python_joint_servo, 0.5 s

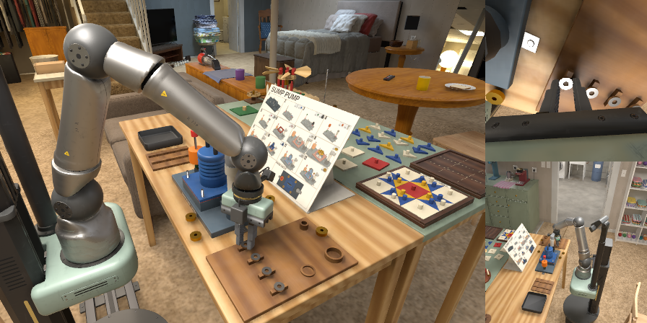R joints 41 16 4 114 -7 52 117, 369 -281 34, -8 -5 -100, 50 -87 0, 20. Torso joints 374. Base. Camera 105 -767 542, 42 78 -47, 88 -48 -1
arm.servo_j([0.717, 0.278, 0.062, 1.992, -0.129, 0.911, 2.043])
arm.gripper.move(0.020)
torso.move(0.374)
base.move(0.000, 0.000, 0.000)

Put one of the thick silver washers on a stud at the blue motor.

arm.servo_j([0.657, 0.340, 0.075, 1.821, -0.126, 1.024, 2.078])
arm.gripper.move(0.017)
